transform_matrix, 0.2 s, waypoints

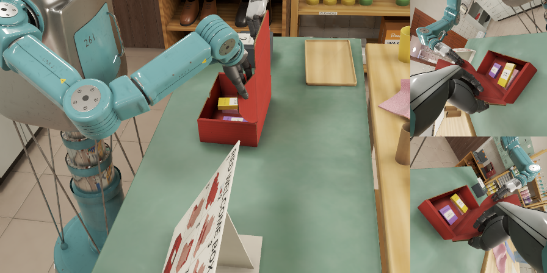R 543 -89 1050, 28 4 -96, -10 99 1, 24, tips 14 26 125, 21 65 125, 4 66 125. L 545 167 1049, 27 -4 -96, 15 99 0, 24, tips 14 -26 125, 21 -65 125, 4 -66 126. Base. Camera 752 -1055 1690, -25 75 -62, 96 26 -7
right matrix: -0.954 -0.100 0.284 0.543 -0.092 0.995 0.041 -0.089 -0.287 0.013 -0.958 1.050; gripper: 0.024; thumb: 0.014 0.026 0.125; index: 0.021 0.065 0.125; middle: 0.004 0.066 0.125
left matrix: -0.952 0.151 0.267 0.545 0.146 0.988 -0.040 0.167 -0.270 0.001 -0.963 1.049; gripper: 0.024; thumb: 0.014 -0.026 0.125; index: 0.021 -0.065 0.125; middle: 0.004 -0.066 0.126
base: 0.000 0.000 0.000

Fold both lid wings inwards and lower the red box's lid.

right matrix: -0.942 0.055 0.332 0.540 0.075 0.996 0.048 -0.085 -0.328 0.070 -0.942 1.051; gripper: 0.009; thumb: 0.016 0.032 0.124; middle: 0.004 0.065 0.125
left matrix: -0.949 -0.021 0.313 0.542 -0.039 0.998 -0.050 0.162 -0.311 -0.060 -0.948 1.050; gripper: 0.008; thumb: 0.016 -0.032 0.124; middle: 0.004 -0.064 0.125
